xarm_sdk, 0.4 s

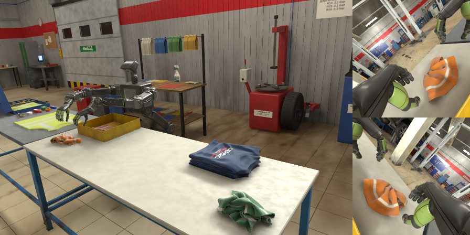R 708 -148 152, 29 13 -95, 86 39 31, 44, tips 15 17 125, 21 77 125, 4 77 125, -12 77 121, -28 79 109. L 708 77 148, 28 -12 -95, -87 38 -31, 44, tips 15 -17 125, 21 -76 125, 4 -76 125, -12 -78 122, -27 -79 109. Base. Camera 1745 1848 729, -75 -60 -29, -61 79 -6
right.set_servo_cartesian([708.5, -147.7, 152.0, 161.7, 0.3, 114.4])
right.set_gripper_position(393)
right.move_thumb(15.3, 17.4, 124.7)
right.move_index(21.2, 76.7, 125.2)
right.move_middle(4.3, 76.7, 125.1)
right.move_ring(-12.5, 77.5, 121.5)
right.move_little(-28.0, 79.1, 109.3)
left.set_servo_cartesian([707.5, 77.3, 148.1, -162.2, 0.0, -113.2])
left.set_gripper_position(392)
left.move_thumb(15.3, -17.1, 124.6)
left.move_index(21.2, -76.3, 125.4)
left.move_middle(4.1, -76.4, 125.0)
left.move_ring(-12.3, -77.8, 122.1)
left.move_little(-27.5, -79.1, 108.8)
base.move(0.0, 0.0, 0.0)

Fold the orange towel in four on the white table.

right.set_servo_cartesian([711.4, -138.8, 130.8, 160.5, 3.6, 123.0])
right.set_gripper_position(395)
right.move_thumb(15.4, 17.0, 124.8)
right.move_index(21.1, 77.2, 125.3)
right.move_middle(4.3, 76.4, 125.2)
right.move_ring(-12.5, 77.0, 121.4)
right.move_little(-28.0, 78.9, 109.4)
left.set_servo_cartesian([721.3, 68.5, 124.8, -163.2, 0.2, -116.9])
left.set_gripper_position(395)
left.move_thumb(15.4, -16.8, 124.6)
left.move_index(21.1, -76.5, 125.5)
left.move_middle(4.1, -76.0, 124.5)
left.move_ring(-12.3, -77.6, 122.1)
left.move_little(-27.5, -79.0, 108.8)
base.move(0.0, 0.1, 0.0)
